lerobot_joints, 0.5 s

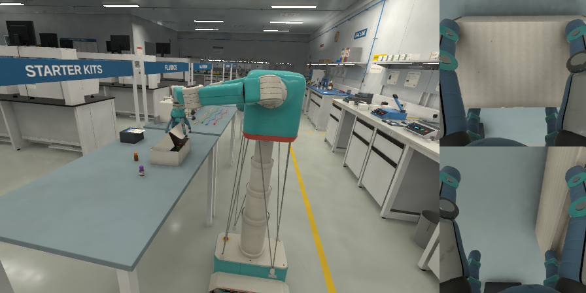R joints 68 38 -74 74 80 -77 3, 530 -194 94, 0 3 -100, 70 72 2, 126, tips 0 -73 123, 73 0 123, 0 73 124, -72 0 123. L joints 83 7 -70 56 79 -88 19, 494 -38 166, 0 1 -100, -71 71 1, 126, tips 0 73 123, 74 0 123, 0 -73 123, -73 0 123. Torso joints 565. Base. Camera 120 1132 538, 10 -93 -36, -99 -13 4
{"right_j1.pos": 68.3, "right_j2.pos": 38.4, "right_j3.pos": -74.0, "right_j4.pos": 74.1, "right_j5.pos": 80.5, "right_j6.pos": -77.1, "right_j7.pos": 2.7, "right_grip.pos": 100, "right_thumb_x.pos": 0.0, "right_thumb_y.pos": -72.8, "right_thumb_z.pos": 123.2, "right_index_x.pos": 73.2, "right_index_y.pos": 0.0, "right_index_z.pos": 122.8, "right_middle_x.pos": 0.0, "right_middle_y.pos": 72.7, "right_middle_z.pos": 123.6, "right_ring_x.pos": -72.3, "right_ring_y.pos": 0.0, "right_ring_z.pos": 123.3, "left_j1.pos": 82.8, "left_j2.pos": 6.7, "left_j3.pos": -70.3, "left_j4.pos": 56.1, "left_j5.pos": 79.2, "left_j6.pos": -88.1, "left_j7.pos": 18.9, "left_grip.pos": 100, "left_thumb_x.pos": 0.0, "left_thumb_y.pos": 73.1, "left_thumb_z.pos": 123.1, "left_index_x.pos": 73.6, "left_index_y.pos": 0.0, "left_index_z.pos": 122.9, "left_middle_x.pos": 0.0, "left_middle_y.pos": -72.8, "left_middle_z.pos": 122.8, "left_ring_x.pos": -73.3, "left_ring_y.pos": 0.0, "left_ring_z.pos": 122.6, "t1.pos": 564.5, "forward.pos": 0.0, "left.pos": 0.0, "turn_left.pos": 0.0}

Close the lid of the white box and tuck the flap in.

{"right_j1.pos": 68.3, "right_j2.pos": 37.7, "right_j3.pos": -74.7, "right_j4.pos": 73.5, "right_j5.pos": 79.9, "right_j6.pos": -77.3, "right_j7.pos": 2.8, "right_grip.pos": 93, "right_thumb_x.pos": 0.0, "right_thumb_y.pos": -72.9, "right_thumb_z.pos": 123.1, "right_index_x.pos": 64.8, "right_index_y.pos": 0.0, "right_index_z.pos": 125.8, "right_middle_x.pos": 0.0, "right_middle_y.pos": 67.5, "right_middle_z.pos": 125.4, "right_ring_x.pos": -72.5, "right_ring_y.pos": 0.0, "right_ring_z.pos": 123.4, "left_j1.pos": 79.7, "left_j2.pos": 6.1, "left_j3.pos": -76.5, "left_j4.pos": 56.9, "left_j5.pos": 72.2, "left_j6.pos": -78.5, "left_j7.pos": 21.8, "left_grip.pos": 100, "left_thumb_x.pos": 0.0, "left_thumb_y.pos": 72.4, "left_thumb_z.pos": 123.5, "left_index_x.pos": 72.3, "left_index_y.pos": 0.0, "left_index_z.pos": 123.5, "left_middle_x.pos": 0.0, "left_middle_y.pos": -72.5, "left_middle_z.pos": 122.9, "left_ring_x.pos": -73.0, "left_ring_y.pos": 0.0, "left_ring_z.pos": 122.8, "t1.pos": 564.2, "forward.pos": 0.1, "left.pos": 0.0, "turn_left.pos": 0.0}
